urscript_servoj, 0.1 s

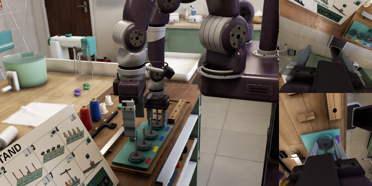R joints -31 47 46 85 0 3 121, 334 -26 46, 0 0 -100, -100 -1 0, 51. L joints 51 9 27 120 1 25 -41, 244 412 283, 0 -1 -100, 18 -98 1, 94. Torso joints 909. Base. Camera -40 1059 650, 35 -86 -38, -93 -36 -4
servoj([-0.5362, 0.8149, 0.8063, 1.4788, -0.0050, 0.0453, 2.1067]) # right
rq_move(117) # right
servoj([0.8854, 0.1530, 0.4651, 2.0953, 0.0130, 0.4328, -0.7161]) # left
rq_move(0) # left
set_torso([0.909])
set_base([0.000, 0.000, 0.0000])

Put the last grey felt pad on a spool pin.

servoj([-0.5348, 0.8179, 0.8043, 1.4765, 0.0026, 0.0527, 2.0966]) # right
rq_move(145) # right
servoj([0.8854, 0.1529, 0.4645, 2.0949, 0.0129, 0.4340, -0.7161]) # left
set_base([0.000, 0.000, -0.0004])
